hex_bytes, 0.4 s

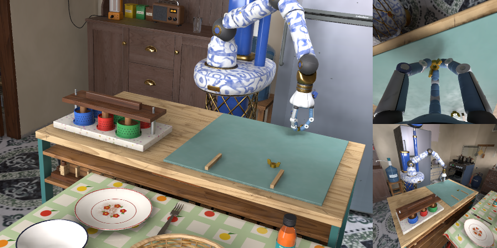R 480 655 1655, 0 100 0, 27 0 -96, 16, tips 0 -16 147, 13 9 147, -14 9 147. Base. Camera 698, 2 38 93, 100 -6 0

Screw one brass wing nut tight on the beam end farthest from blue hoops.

2C87A36BF800800800FD88008008007FF8017F480C7F87F2800800800
